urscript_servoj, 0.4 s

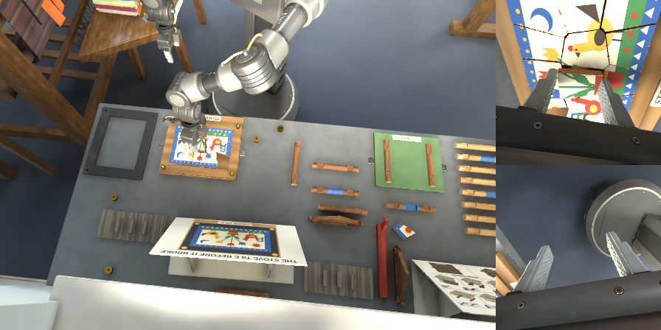R joints 102 17 -114 135 -68 -6 92, 357 -144 122, 0 0 -100, -92 -39 0, 71. L joints 95 9 -123 79 -63 6 -92, 587 151 60, 6 10 -99, -95 -29 -9, 54. Torso joints 690. Base. Camera 900 587 1179, -29 -20 -94, -58 81 1
servoj([1.7779, 0.2954, -1.9860, 2.3630, -1.1836, -0.1034, 1.6014]) # right
rq_move(91) # right
servoj([1.6666, 0.1524, -2.1525, 1.3756, -1.1026, 0.1077, -1.6071]) # left
rq_move(130) # left
set_torso([0.690])
set_base([0.000, 0.000, 0.0000])

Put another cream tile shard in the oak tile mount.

servoj([1.6544, 0.1507, -2.1549, 1.3746, -1.0963, 0.0967, -1.6040]) # left
rq_move(153) # left
